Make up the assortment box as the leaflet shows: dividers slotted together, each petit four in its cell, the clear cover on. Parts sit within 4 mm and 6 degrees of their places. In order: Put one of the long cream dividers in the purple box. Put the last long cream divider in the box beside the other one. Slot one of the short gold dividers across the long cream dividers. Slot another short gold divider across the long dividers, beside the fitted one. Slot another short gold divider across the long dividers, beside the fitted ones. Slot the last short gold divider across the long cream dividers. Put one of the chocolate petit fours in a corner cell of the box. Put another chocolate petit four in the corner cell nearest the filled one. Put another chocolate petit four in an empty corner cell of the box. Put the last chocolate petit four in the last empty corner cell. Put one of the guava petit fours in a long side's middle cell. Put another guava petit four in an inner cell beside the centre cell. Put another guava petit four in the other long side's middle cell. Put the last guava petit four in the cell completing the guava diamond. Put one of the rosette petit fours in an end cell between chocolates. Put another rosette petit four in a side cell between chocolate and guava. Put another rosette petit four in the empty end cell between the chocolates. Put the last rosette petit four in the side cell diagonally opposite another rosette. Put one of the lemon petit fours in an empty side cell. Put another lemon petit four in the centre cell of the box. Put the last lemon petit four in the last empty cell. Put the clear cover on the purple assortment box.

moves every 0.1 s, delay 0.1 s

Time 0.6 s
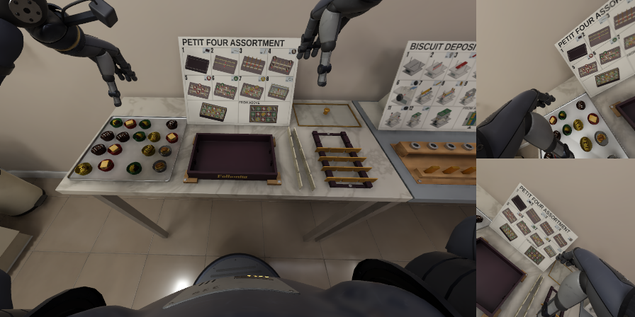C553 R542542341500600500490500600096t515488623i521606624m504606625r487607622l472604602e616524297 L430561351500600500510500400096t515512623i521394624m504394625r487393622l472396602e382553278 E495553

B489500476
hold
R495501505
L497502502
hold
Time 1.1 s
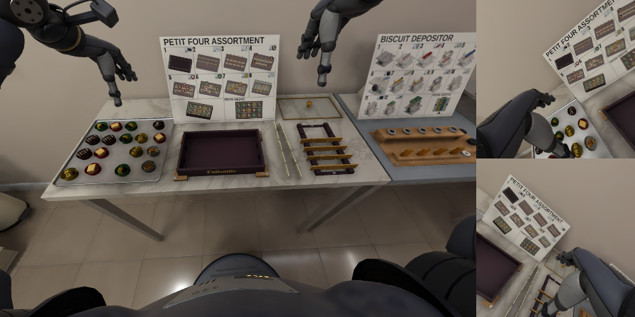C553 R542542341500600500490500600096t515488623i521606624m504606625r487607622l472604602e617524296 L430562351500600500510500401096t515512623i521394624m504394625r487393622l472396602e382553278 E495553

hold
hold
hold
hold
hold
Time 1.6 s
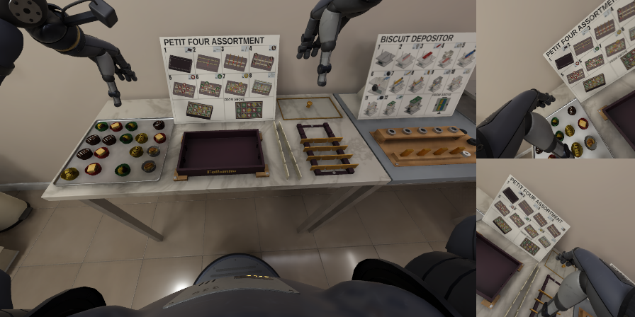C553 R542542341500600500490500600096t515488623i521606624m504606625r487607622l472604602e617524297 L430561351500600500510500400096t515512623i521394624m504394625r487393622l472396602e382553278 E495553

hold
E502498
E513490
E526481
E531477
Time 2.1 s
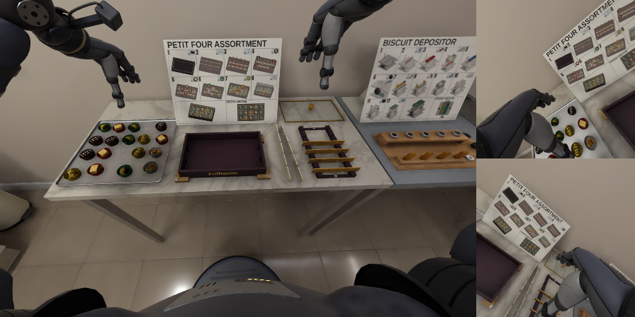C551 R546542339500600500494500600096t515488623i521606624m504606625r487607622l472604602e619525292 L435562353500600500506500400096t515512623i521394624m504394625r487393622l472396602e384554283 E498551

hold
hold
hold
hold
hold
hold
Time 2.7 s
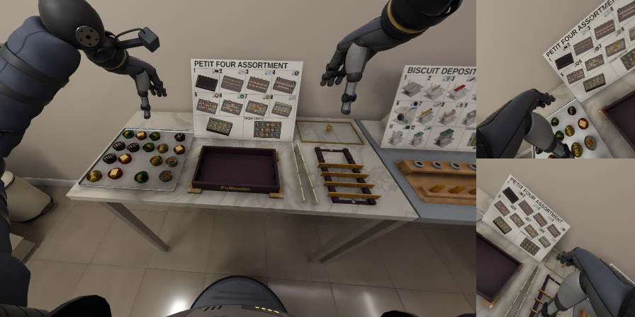C548 R555543335500600500502500600096t515488623i521606624m504606625r487607622l472604602e623526282 L445563358500600500498500400096t515512623i521394624m504394625r487393622l472396602e388555292 E502548

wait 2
Ri501500500r500495501
Rm501500500r500472499l501485506
Ri502500500m502500500r501440477l505454502
Rr502443452l507438477
Rr505469449l506455454
Rr502493473l504484459
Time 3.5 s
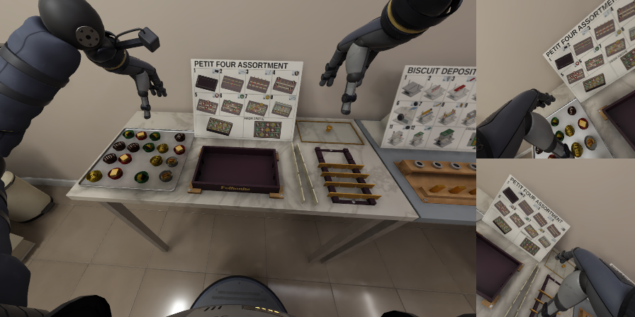C548 R555543335500600500502500600096t515488623i523605624m506606625r490540577l478539581e623526282 L445563358500600500498500400096t515512623i521394624m504394625r487393622l472396602e388555292 E502548

Rr500500492
Rr500501496l501500495
Rl501500498
Rr500500498 Li499500500m500513500r500505501
Li497500500m500539491r500528499l501515506
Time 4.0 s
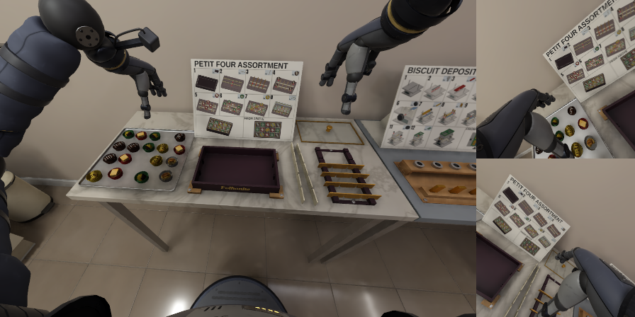C548 R555543335500600500502500600096t515488623i523606624m506606625r490540566l479538560e623526282 L445563358500600500498500400096t515512623i521394624m504397625r488394622l472396602e388555292 E502548

Li495500500m501556468r501560478l505546502
Li495500500m502544454r502557452l507562477
Lm502521462r504531448l506545453
Lm501505481r502506469l503516461
Lr500500490l500500480
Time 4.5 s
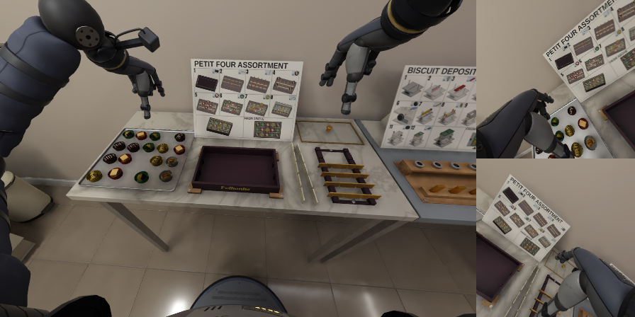C548 R555543335500600500502500600096t515488623i523606624m506606625r490540567l479539560e623526282 L445563358500600500498500400071t515512623i515395624m506457576r490460569l479462566e388555292 E502548

Lm500500498r500500498l500499495
Lr500500499l501500497
R498501499499500501500
R495503499498500503500
R490506498497499507500
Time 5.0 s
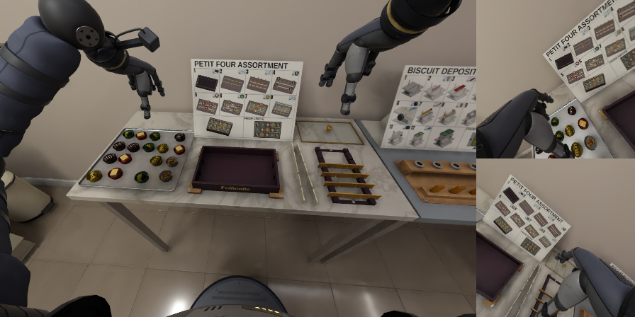C548 R554544335498600498502502600096t515488623i523606624m506606625r490540567l479539560e623526282 L445563358500600500498500400072t515512623i515395624m506456574r490460566l479461560e388555292 E502548

R485509496495499510500e502504500
R481511494493500513500e502505500
R476512492490500516500e501506502
R472513490488501520500e502509502
R469511488485502523500e503511502
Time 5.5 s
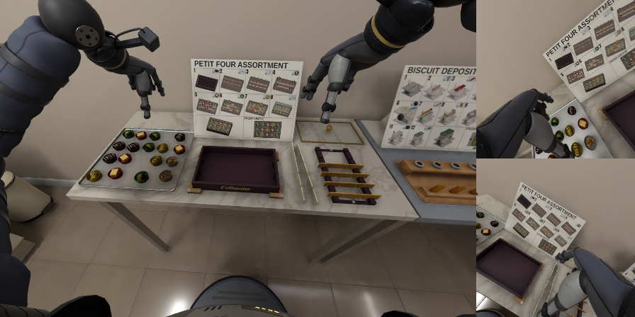C548 R541549331473595484500517599096t515488623i523606624m506606625r490540567l479539560e624530283 L445563358500600500498500400072t515512623i515395624m506456574r490460566l479461560e388555292 E502548

R466508485482504526500e503512502
R464504483479506529500e503514502
R463500482475508531500e503513501
R463493484471510532500e503515502
R465487487466512533500e503516502
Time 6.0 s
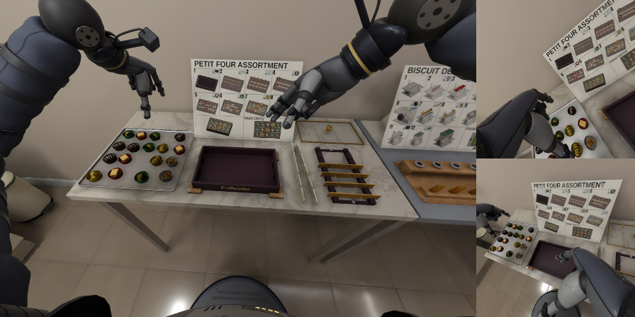C548 R521549321428555457492555583096t515488623i523606624m506606625r490540567l479539560e625536285 L445563358500600500498500400072t515512623i515395624m506456574r490460566l479461560e388555292 E502548

R469481492462514535500e503517501
R475476500457517535500e504519500
R482473510452519535500e504521500
R490474521448520534500e504520499
R499476531445520534500e504521498
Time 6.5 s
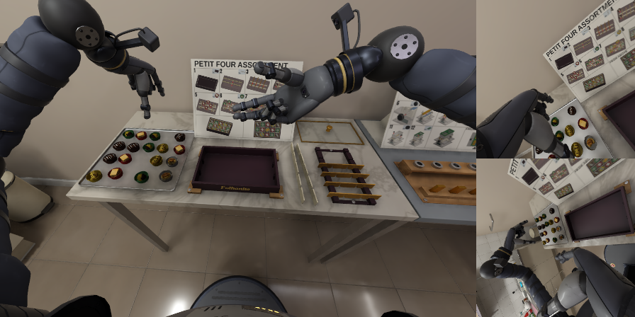C548 R508535322407478470468588534096t515488623i523606624m506606625r490540567l479539560e626544285 L445563358500600500498500400072t515512623i515395624m506456574r490460566l479461560e388555292 E502548

R506474537445519534500e501521500
R511473540446517535500e500520501
R516470539449514535500e499520502
R520469535451510535500
R523473531452507535500
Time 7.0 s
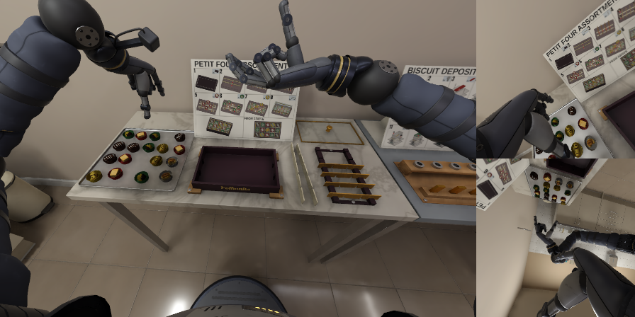C548 R515517346444436552417546469096t515488623i523606624m506606625r490540567l479539560e626556286 L445563358500600500498500400072t515512623i515395624m506456574r490460566l479461560e388555292 E502548

R525483530451505534500
R525495528450504533500
R523505524450502531500e497520501
R521516520450500529500e497521500
R521527519451502525500e496520500
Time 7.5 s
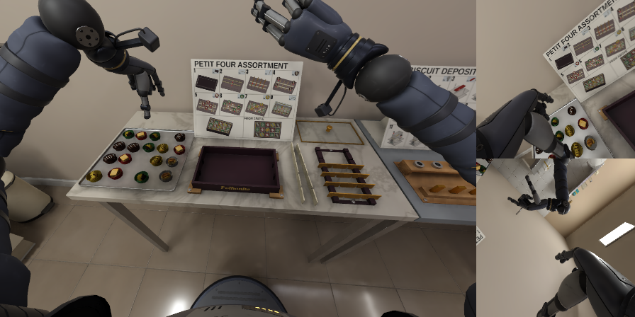C548 R528518362473487595412462470096t515488623i523606624m506606625r490540567l479539560e625565286 L445563358500600500498500400072t515512623i515395624m506456574r490460566l479461560e388555292 E502548

R521537518453505520500e496519500
R518543511454505516500e497518499
R515546502455504513500e495517500
R513549497458504509500e498513498
R513552493462504505500e497512498
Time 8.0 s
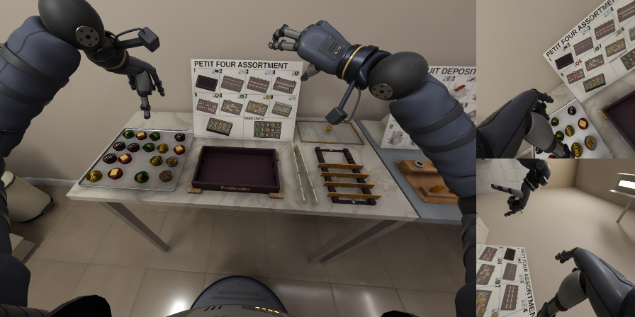C548 R537544366475558578427436524096t515488623i523606624m506606625r490540567l479539560e623574286 L445563358500600500498500400072t515512623i515395624m506456574r490460566l479461560e388555292 E502548

R512550488464504502500e498511498
R510546483466503501500e498509498
R509541480469503500500e498509498
R509536478472502499500e498508498
R509531476474501499500e499507498
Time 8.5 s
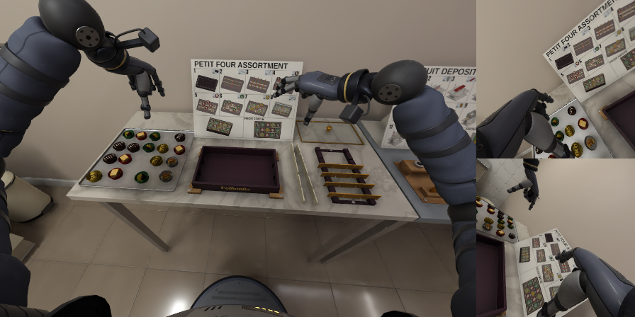C548 R542568357477590538430458558096t515488623i523606624m506606625r490540567l479539560e622579284 L445563358500600500498500400072t515512623i515395624m506456574r490460566l479461560e388555292 E502548

R510527478478501497500e500504498
R515527484483503492500e501501498
R519526490487504488500
R519523492490505488500
R516518493493504490500
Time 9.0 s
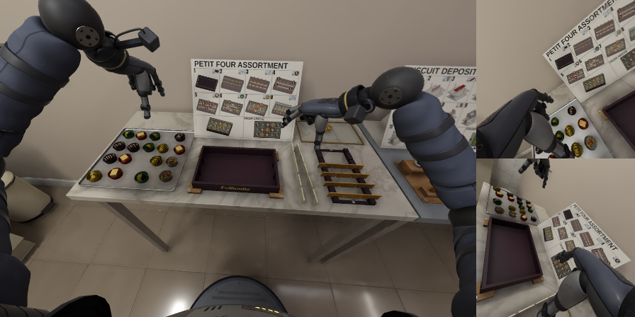C548 R552584346492600505431490572096t515488623i523606624m506606625r490540567l479539560e624580282 L445563358500600500498500400072t515512623i515395624m506456574r490460566l479461560e388555292 E502548

R512513495495503493500
R508508497496502495500
R504504498
hold
hold
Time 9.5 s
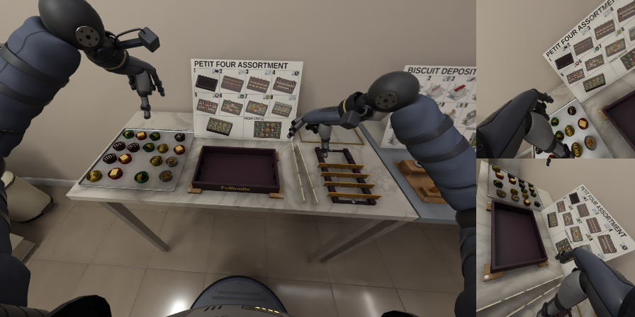C548 R556588344500600500433500574096t515488623i523606624m506606625r490540567l479539560e625579281 L445563358500600500498500400072t515512623i515395624m506456574r490460566l479461560e388555292 E502548

hold
R500501499500499500500t500504501i500493501m500496500 L496506498500503500500t500496501i500509502
R500502497500497499500t500512501i500485501m500488500 L490514495500506500500t500488502i500517499
R499502496500496499500i500486501m500488500 L483524491500511500500t500489501i500516497
R499502495500496500500t500513500i501489500m500488500 L477532488500515500500t500489499i500512489
R499503494500495500500t500512500i501489500m500488500 L474537486500517500500t500491493i501511484
